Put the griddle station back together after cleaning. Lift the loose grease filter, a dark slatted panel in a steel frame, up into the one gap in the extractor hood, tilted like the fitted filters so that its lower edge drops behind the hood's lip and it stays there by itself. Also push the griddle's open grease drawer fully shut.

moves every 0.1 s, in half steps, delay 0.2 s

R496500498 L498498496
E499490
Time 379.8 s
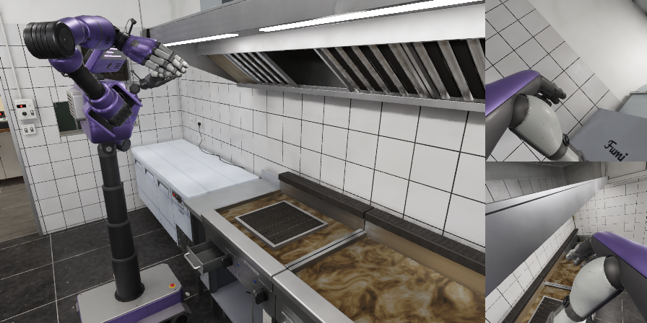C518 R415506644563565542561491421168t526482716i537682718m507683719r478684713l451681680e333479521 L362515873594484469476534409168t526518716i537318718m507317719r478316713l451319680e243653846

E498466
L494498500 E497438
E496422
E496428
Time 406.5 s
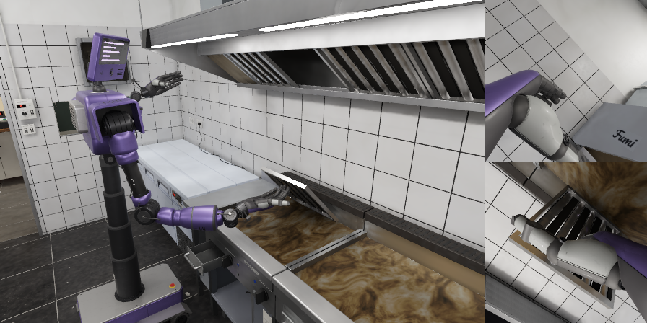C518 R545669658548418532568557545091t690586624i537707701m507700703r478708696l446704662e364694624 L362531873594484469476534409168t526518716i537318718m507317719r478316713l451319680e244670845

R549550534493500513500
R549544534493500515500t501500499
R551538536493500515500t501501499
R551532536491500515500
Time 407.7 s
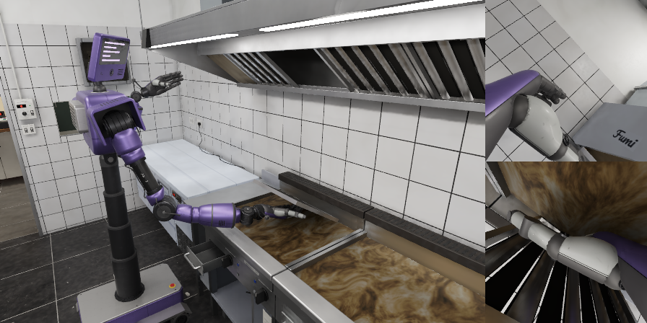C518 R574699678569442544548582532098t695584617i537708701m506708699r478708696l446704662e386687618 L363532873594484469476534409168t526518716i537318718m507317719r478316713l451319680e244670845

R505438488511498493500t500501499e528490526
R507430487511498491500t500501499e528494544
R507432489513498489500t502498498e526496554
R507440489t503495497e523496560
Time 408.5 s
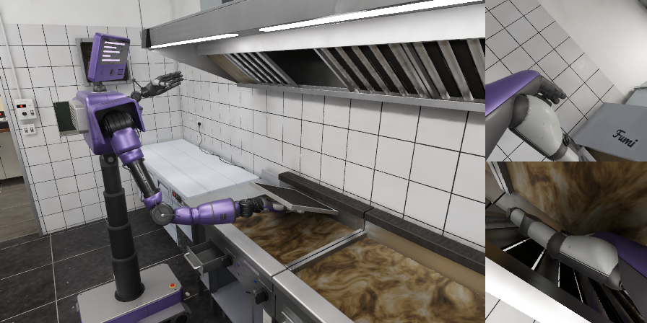C518 R572688678570444545546583532103t698582611i537712699m507711699r478708695l446704662e387685599 L363532873594484469476534409168t526518716i537318718m507317719r478316713l451319680e244670846

Rt501498498
R509470493
Rt500499501
R510470495507500489500
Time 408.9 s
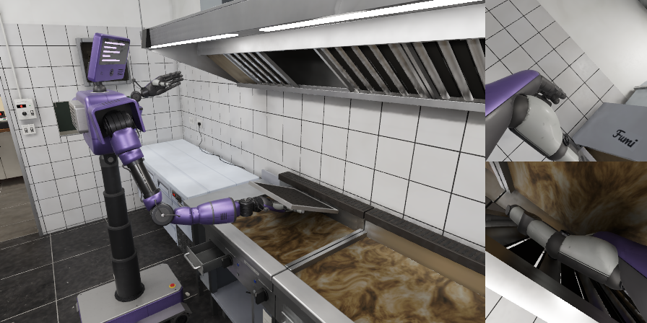C518 R572688677570444544546582533103t699582607i537711699m507711699r478708695l446704662e387685599 L363532873594484469476534409168t526518716i537318718m507317719r478316713l451319680e244670846

R510470497507500487500
R514474503507502487500
R521478506507502487500
R529482510
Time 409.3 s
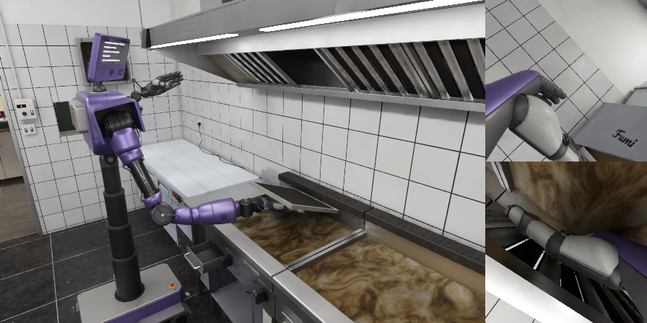C518 R572688678569443545547582533103t699582607i536711699m506710699r478708696l446704662e387685600 L363532873594484469476534409168t526518716i537318718m507317719r478316713l451319680e244670846

R533484511
R531480512511502489500
R527472510511502485500
R523460506515500481500
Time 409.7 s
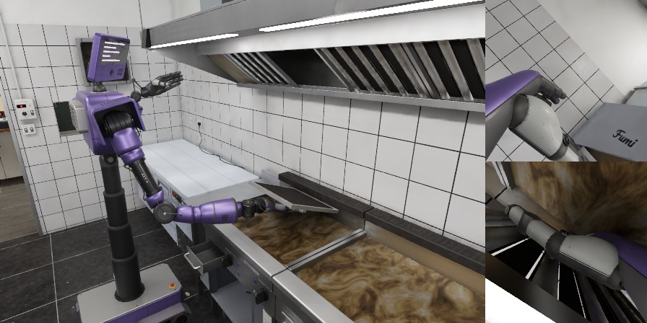C518 R576690680568442546548582532102t699582607i536711699m506709699r478708696l446704662e389685608 L363532873594484469476534409168t526518716i537318718m507317719r478316713l451319680e244670846

R520450502518500478500
R518446499526500474500t502505489l499500500
R516446495534500471500l499500500
R513450491540500469500t502505489l499500500
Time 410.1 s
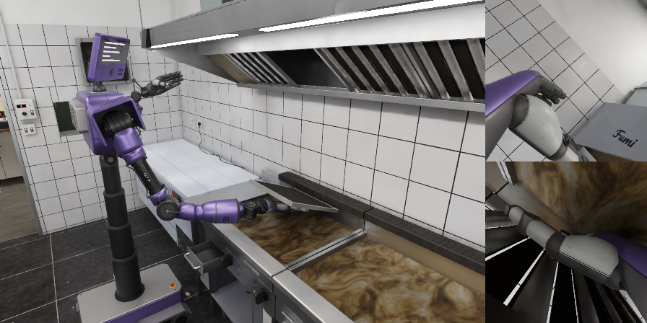C518 R577689682564439547553579531104t699582608i536713698m506711698r478708696l446704662e391685618 L363532873594484469476534409168t526518716i537318718m507317719r478316713l451319680e244670846

R511444493535500465500t502504491l501500500
R512426495531500465500t501504492l501500500
R512406495525500466500t501504492
Rt501504492
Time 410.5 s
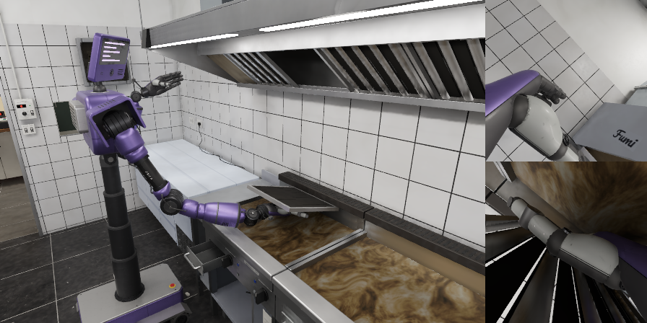C518 R577694681559430540559571538098t702588594i537712698m507711698r478708695l446704662e394683632 L363532873594484469476534409168t526518716i537318718m507317719r478316713l451319680e244670846

R496498496500500498500t500502496 L496500498500500500500
Rt500500501
Rt500497504
Rt500496505
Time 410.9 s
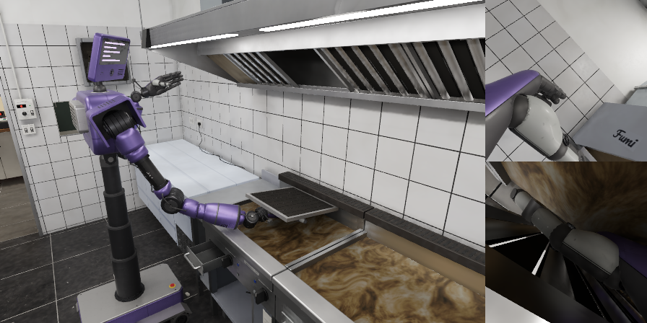C518 R576697682561431540557573538090t703594583i536710700m507710700r478708695l446704662e392684632 L364532873594484469476534409168t526518716i537318718m507317719r478316713l451319680e245670845

Rt500497504
R500478498
R496492500500500498500t501501496 L492498495500500500500
Rt501503493
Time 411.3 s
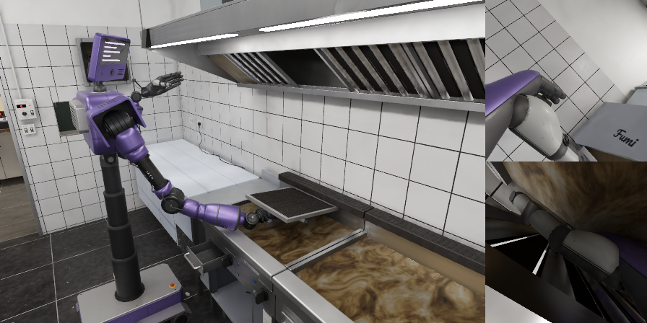C518 R576697681559429539558571540093t703591588i537710699m507710700r478708696l446704662e394683633 L363532873594484469476534409168t526518716i537318718m507317719r478316713l451319680e245670845

Rt500505492
R498492498500500500500t500501497
R498492498t500498503
R502488498496500504500t500496506
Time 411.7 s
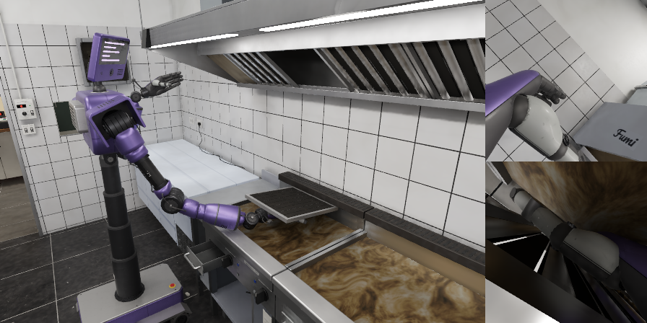C518 R576697681559429539559571539090t703594581i537710699m507710700r478708696l446704662e394683633 L363532873594484470476534409168t526518716i537318718m507317719r478316713l451319680e245670845

R510468503491500515500
R515448507487500519500t500498504
R506450505t500497504
R498472502496498504500
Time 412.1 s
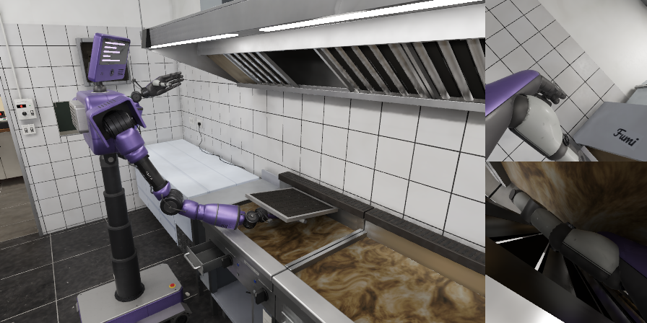C518 R577698682562434542555575537093t703591586i536710700m507709700r478708696l446704662e392684629 L364532872594485469476534409168t526518716i537318718m507317719r478316713l451319680e245670845

Rt500499501
Rt500500499
Rt500501497m500492503
R498482502t501502495
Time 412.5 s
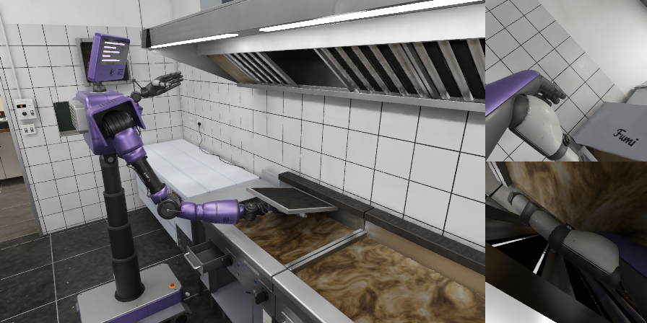C518 R578693683566439544551579534095t703589589i537710700m507709700r478708696l446703662e391685621 L363532872594484469476534409168t526518716i537318718m507317719r478316713l451319680e245670845

R500478502500500498500
R504472502502500498500
R504470502504500496500t500497506
R506460502505500492500
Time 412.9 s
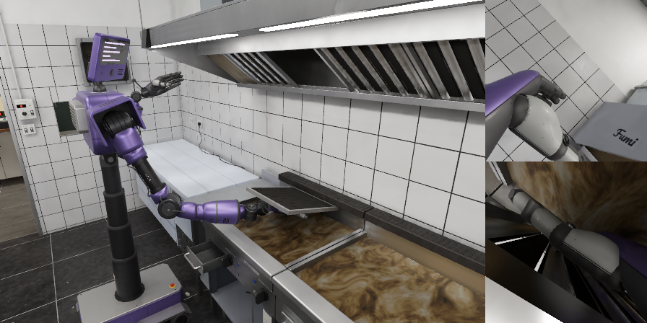C518 R578692683565438544551579534094t704591583i536710699m506710700r478708696l446704662e392685621 L363532872594484469476534409168t526518716i537318718m507317719r478316713l451319680e245670845

R508450503507500487500
R510444503511500483500
R514442503516500479500
R518444497526498478500t500498503
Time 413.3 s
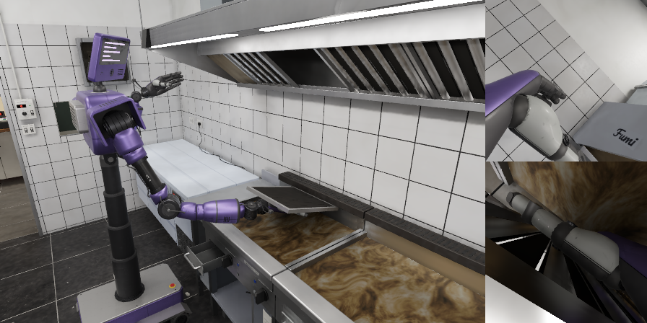C518 R579691683566439544551579533100t704588589i537713698m507713698r478710695l446703662e391685620 L363532872594484469476534409168t526518716i537318718m507317719r478316713l451319680e245670845

R520444494534498477500t500498502
R520436494534498477500t500499501
R520424496532498475500t499498503
Rt499497506
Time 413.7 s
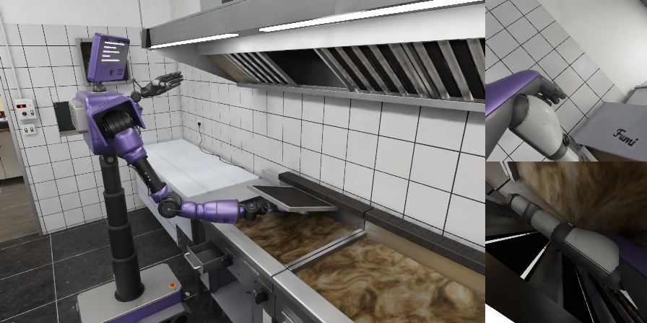C518 R578692684562436545556577531100t704587590i536714697m506712698r478708695l446704662e392685625 L363532872594484469476534409168t526518716i537318718m507317719r478316713l451319680e245670845

Rt499496508
R518408497t500497505
Rt500500499
R494492500500500500500t501502495 L494500498
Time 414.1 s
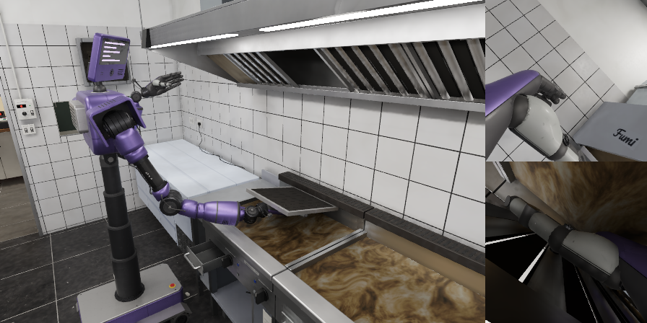C518 R578693684562434542557575534103t704583596i537713698m507712698r478709695l446703662e392684630 L363532872594484469476534409168t526518716i537318718m507317719r478316713l451319680e245670845

R494492500t501502494
Rt501500497
Rt500499500
Rt500497504 L500498500
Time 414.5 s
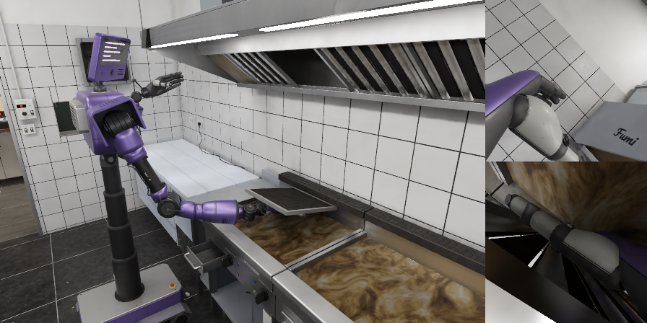C518 R577693685565436542555577533099t705586591i536711699m506710700r478708696l446703662e391685628 L363532872594484469476534409168t526519716i537318718m507317719r478316713l451319680e245670845

R500484498t499496507
R502478498500498500500
R508474497498494504500t499497505
R514468497495490510500
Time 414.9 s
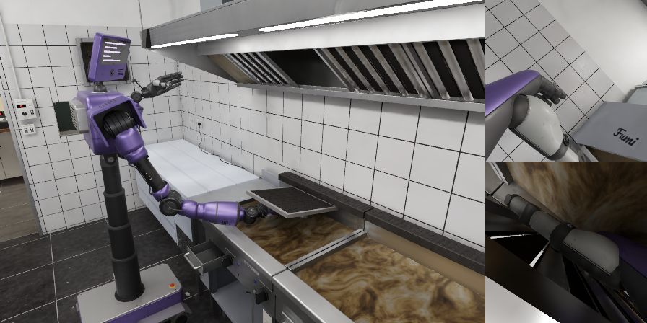C518 R578695684563434541556575534100t704584594i537710700m507710700r478708696l446704662e391685629 L364532872594484469476534409168t526519716i537318718m507317719r478316713l451319680e245670845

R520464496493486515500
R522460494493482517500e573460416 L492496499
R523460490493480517500e580450425
R519460486493478515500e583442429
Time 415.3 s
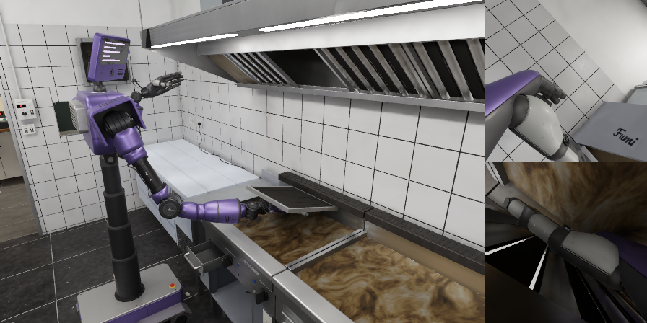C518 R580692684567441545547581535101t703582597i537709700m507709700r478708696l446704662e394684616 L364532872594484469476534409168t526518716i537318718m507317719r478316713l451319680e245670845

R513460481495478510500e574444446
R504464478498480506500e558458477
R498470478500482502500e542472503 L492498499
R495476482502486500500e534482519
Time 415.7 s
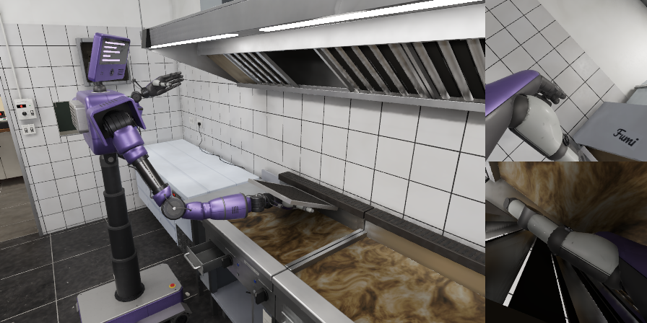C518 R584687683569451553533587538102t703582597i537710700m507711700r478708695l446704662e404676596 L364532872594484469476534409168t526518716i537318718m507317719r478316713l451319680e245670845

R497482488e528488528
R498486494502496496500e527492534
hold
hold
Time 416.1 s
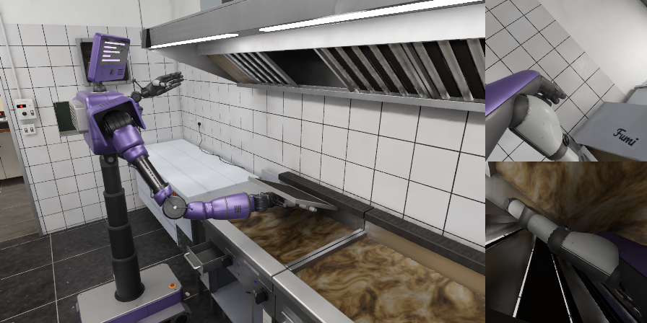C518 R583684680566452559527587541102t703582597i537710700m508711700r478708696l446704662e406673591 L363532872594484469476534409168t526518716i537318718m507317719r478316713l451319680e245670845

R500486498502498498500
R502488500
R506492502
R510498505500498500500
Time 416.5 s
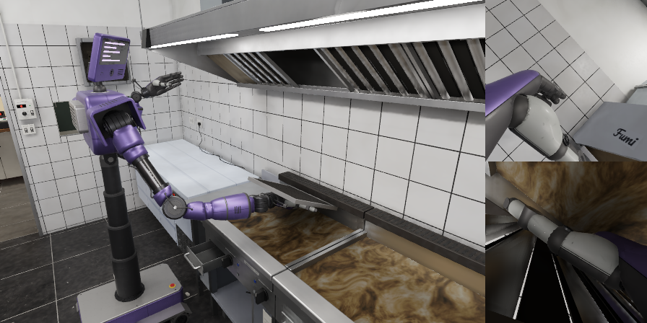C518 R583685680565452559527587541102t703582597i537710700m508711700r478708696l446704662e406673591 L363532872594484469476534409168t526518716i537318718m507317719r478316713l451319680e245670845

R515502507
R519506509498498500500
R521506510496498502500
R523496512494500504500t501505490
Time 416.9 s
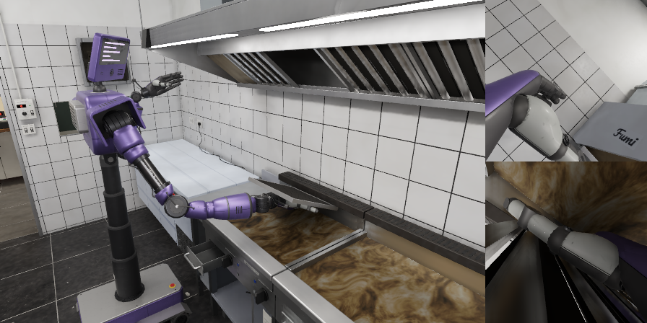C518 R586687682565453559526587541102t703582597i536709700m507710700r478708696l446704662e409672595 L363532872594484469476534409168t526518716i537318718m507317719r478316713l451319680e245670845

R525486514493500509500t502507486
R528476518491500513500t502505489
R527470516489500517500
R527462516488500521500t500498503
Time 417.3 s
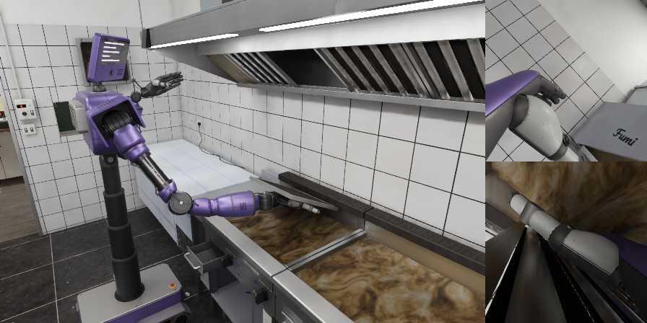C518 R590688685567458561522590538094t705587586i536708701m506707701r478708696l446704662e413669594 L363532872594484469476534409168t526519716i537318718m507317719r478316713l451319680e245670845

R529454512488500523500t499498504
R533452511488498523500t499498504
R535454509490498523500
R533460507492498521500
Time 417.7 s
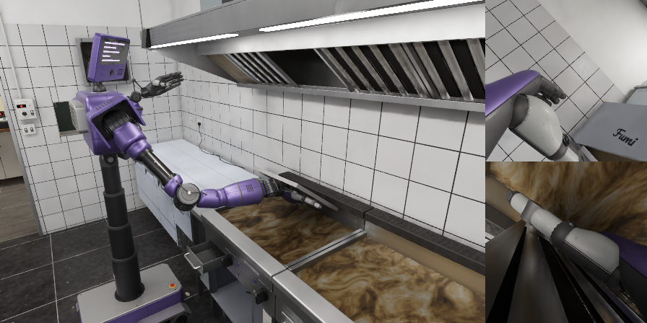C518 R596682689572477565505596528097t705586588i537709700m507709700r478708696l446704662e428652584 L363532872594484469476534409168t526518716i537318718m507317719r478316713l451319680e245670845

R529464506495498516500
R522472502499498512500
R514476501500500506500t501500498
R508482499502500502500t501501496
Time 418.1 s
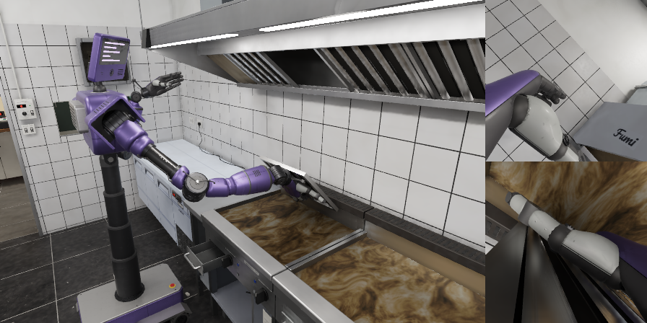C518 R601679691573490568493597523099t705585589i537710700m507711700r478708696l446704662e435643586 L363532872594484470476534409168t526518716i537318718m507317719r478316713l451319680e245670845

Rt501502495
Rt500499501
Rt500497505
hold
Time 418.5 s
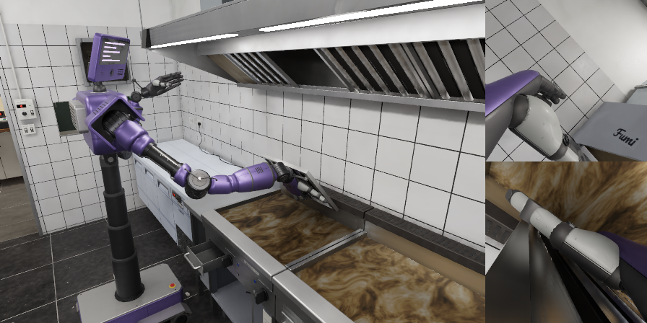C518 R602678691572492569490597521098t706587584i537711699m507711700r478708696l446704662e438640588 L363532872594484469476534409168t526518716i537318718m507317719r478316713l451319680e245670845

R500490498508504497500t500498503
R498492494511504493500m499490503
R493494491517504489500
R491494485523506484500
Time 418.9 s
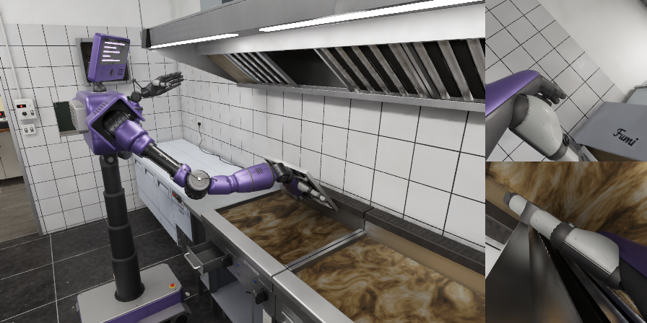C518 R602678691572491568491597523102t706583590i537711699m507711700r478708695l446704662e438641587 L363532872594484469476534409168t526518716i537318718m507317719r478316713l451319680e245670845

R489496483528506478500m499489504
R488496481532508473500
R487496483534512469500
R485492487535516465500
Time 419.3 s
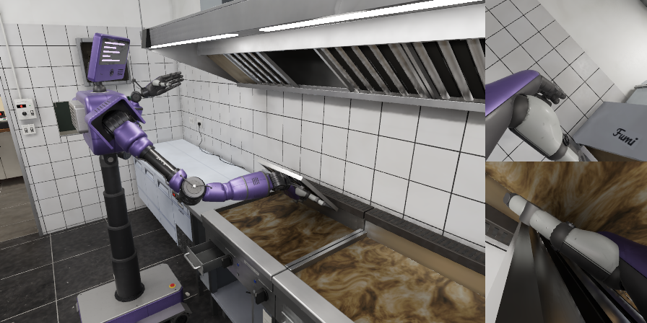C518 R598680688571478566499595532103t705583590i537712699m507713699r478710694l446704662e432648585 L363532872594484469476534409168t526518716i537318718m507317719r478316713l451319680e245670845

R483492491533520461500
R485492493537526463500m500488505
R488492495539528467500
R492492495542528471500
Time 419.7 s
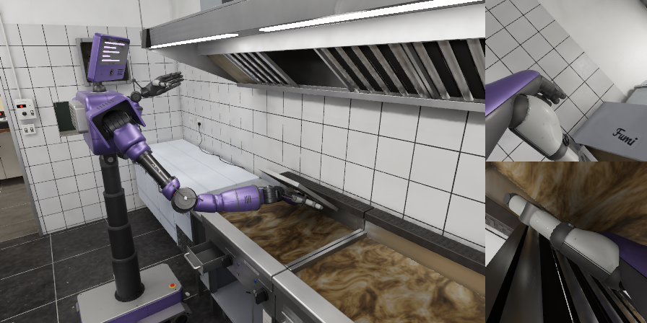C518 R591683686565456562524589538104t705583590i535713698m505712698r478708695l446704662e416666592 L363532872594484469476534409168t526518716i537318718m507317719r478316713l451319680e245670845

R494490495544528472500
R492486503544524472500
R493474507542522473500m503489505
R495454508538518471500t499496507
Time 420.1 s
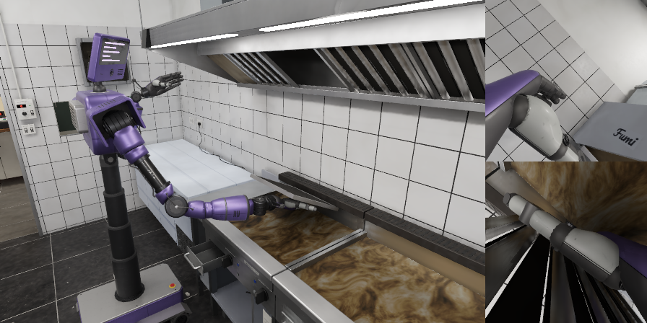C518 R584690686562443553546582534101t706586587i535714697m505711698r478708696l446704662e402679612 L363532872594485469476534409168t526518716i537318718m507317719r478316713l451319680e245670845

R500444506530514472500t499494510
R504436502526510476500t498492513
R510430499522506478500
Rt499495507
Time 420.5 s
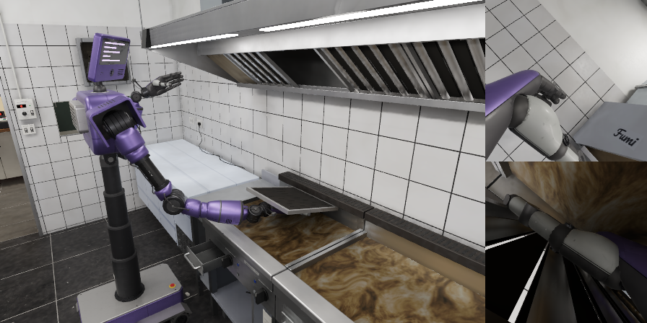C518 R581694687561435544555576535104t705583593i536713698m507712698r478709695l446704662e397682628 L363532872594484469476534409168t526518716i537318718m507317719r478316713l451319680e245670845

Rt501500498
hold
R494492498500500500500 L494498498
hold
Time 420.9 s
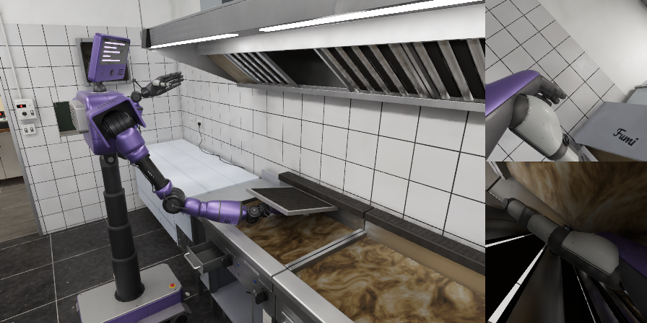C518 R580694687562433542556575536105t704581596i536713698m506712698r478709695l446704662e396682633 L364532872594484469476534409168t526518716i537318718m507317719r478316713l451319680e245670845

Rt500499500
Rt501499499
Rt501499499
Rt498490515
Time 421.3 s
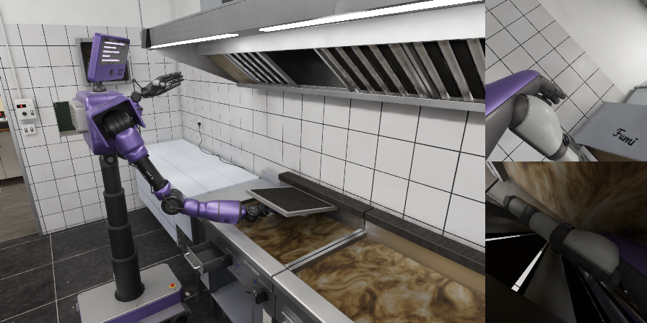C518 R580695687563435542555576536101t705583594i536710700m507710700r478708696l446704662e395683631 L363532872594484469476534409168t526519716i537318718m507317719r478316713l451319680e245670845

Rt497492515
Rt497494513
Rt498498507m501490503
Rt499499505i500496502
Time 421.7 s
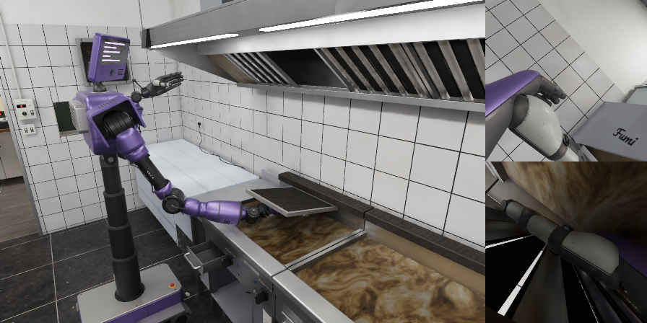C518 R580695687563434541555575537107t704577601i536710700m506710700r478708696l446704662e395683632 L364532872594484469476534409168t526519716i537318718m507317719r478316713l451319680e245670845

hold
Rt499498505
hold
hold
